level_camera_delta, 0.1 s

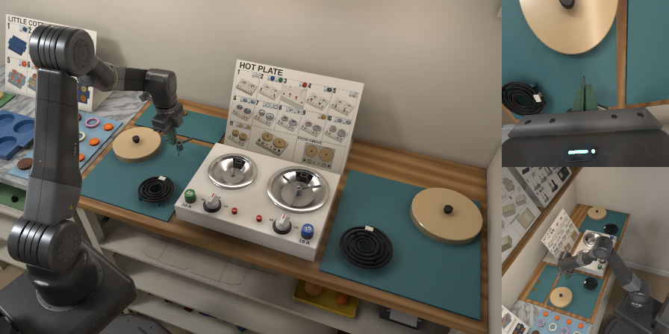R -267 939 1065, 0 100 0, 43 0 90, 1. Base. Camera 1019, -1 71 71, 100 1 0

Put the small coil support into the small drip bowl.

R507495496500501500499 B500500500
